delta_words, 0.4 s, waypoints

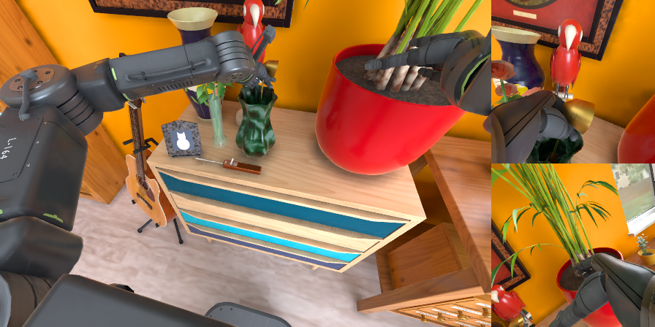R 220 123 312, -46 38 80, 85 -6 52, 81, tips 13 -10 103, 18 89 104, 3 90 105, -11 90 102, -24 88 86. L 67 273 521, 72 65 24, 39 -10 -92, 0, tips 14 -48 99, 21 -37 104, 3 -27 99, -8 -37 46, -19 -36 42. Camera 1372, 0 76 65, 100 0 0

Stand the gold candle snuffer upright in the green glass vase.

R right 1 tipaway 0 L left 4 down 32 near 2 tipnear 1 ccw 1t504481486i492515491m499505496r500501501l501501501
